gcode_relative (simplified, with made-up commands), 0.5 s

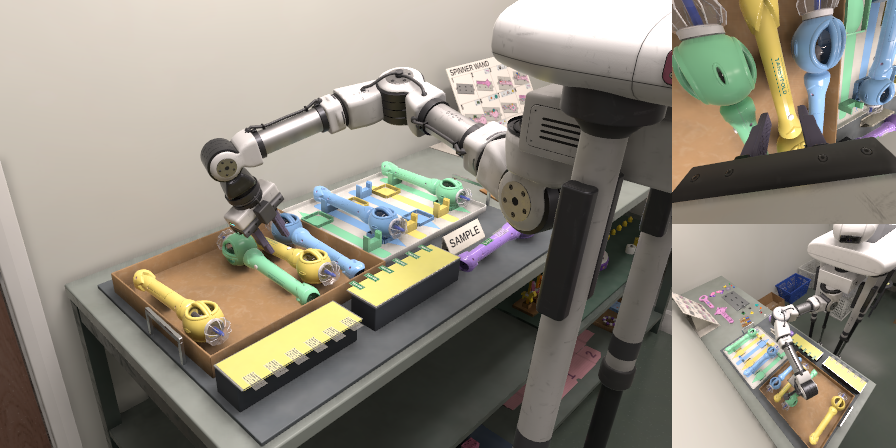R 724 149 81, -6 -45 -89, 5 -89 45, 38. Base. Camera -133 776 663, 65 -61 -46, -68 -73 0

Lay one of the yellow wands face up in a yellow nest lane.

G91 G1 X-3.2 Y-18.1 Z-34.1 A-0.3 B0.4 C-0.5 S38.9
